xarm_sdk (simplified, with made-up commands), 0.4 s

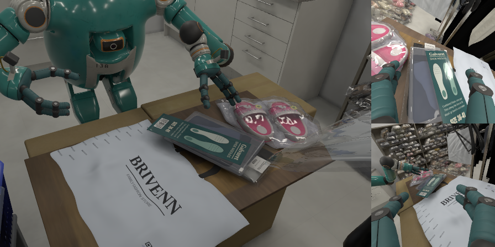R 517 -250 219, 44 87 -24, 85 -48 -20, 95, tips 0 -58 146, 12 54 147, -12 54 147. L 621 147 133, 80 -2 -60, 22 -92 32, 126, tips 0 75 145, 12 -74 147, -12 -74 147. Camera 1187 -364 618, -66 45 -60, 53 85 6
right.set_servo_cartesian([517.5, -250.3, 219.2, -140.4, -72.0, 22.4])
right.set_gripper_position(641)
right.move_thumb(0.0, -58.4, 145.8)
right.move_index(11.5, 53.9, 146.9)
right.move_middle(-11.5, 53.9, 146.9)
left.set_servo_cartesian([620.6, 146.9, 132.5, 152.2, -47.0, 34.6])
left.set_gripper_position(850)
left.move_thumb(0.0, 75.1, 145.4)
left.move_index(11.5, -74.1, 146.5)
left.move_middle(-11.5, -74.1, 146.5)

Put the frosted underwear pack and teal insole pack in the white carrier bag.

right.set_servo_cartesian([541.2, -225.3, 185.7, -148.0, -63.6, 15.4])
right.set_gripper_position(460)
right.move_thumb(0.0, -46.8, 145.8)
right.move_index(11.5, 35.2, 146.8)
right.move_middle(-11.5, 35.2, 146.8)
left.set_servo_cartesian([622.1, 145.8, 127.7, 152.1, -47.1, 34.7])
